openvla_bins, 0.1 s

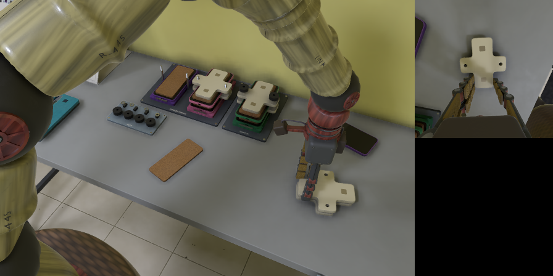R 225 103 865, 2 68 73, -17 72 -67, 47. Base. Camera 744, -2 -68 -73

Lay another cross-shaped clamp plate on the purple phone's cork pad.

127 122 122 128 128 128 83 128 128 128
